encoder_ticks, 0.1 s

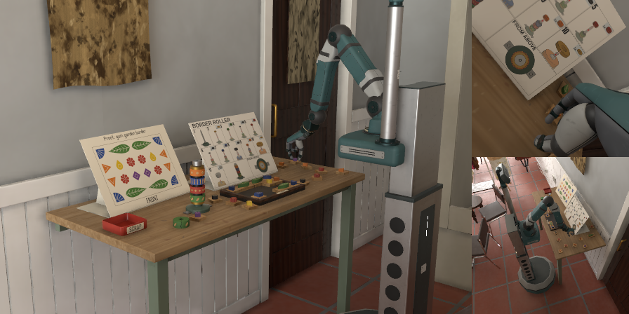R joints 8 34 135 -27 -14, 501 -59 74, 2 -15 -99, 100 5 2, 13, tips 15 27 124, 15 67 126, 7 43 74. Torso joints 736. Base. Camera -993 2074 674, 64 -74 -23, -75 -66 0
2144,2433,3580,1738,1890,13,15,27,124,15,67,126,7,43,74,736,0,0,2048

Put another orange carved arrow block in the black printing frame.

2194,2467,3479,1813,1915,12,15,28,124,15,67,126,7,43,74,736,0,0,2048
